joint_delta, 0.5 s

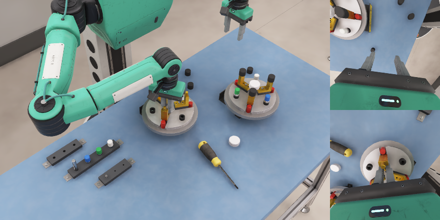R joints 80 43 -81 124 -94 96 -41, 459 -149 113, 0 0 -100, -86 -51 0, 8. L joints 111 61 -99 136 -76 89 -16, 394 238 198, 0 0 -100, -100 0 0, 56. Torso joints 623. Base. Camera 1135 -741 1116, -50 43 -75, 66 75 0

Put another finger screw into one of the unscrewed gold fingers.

R495500497500493497500492 B500500500
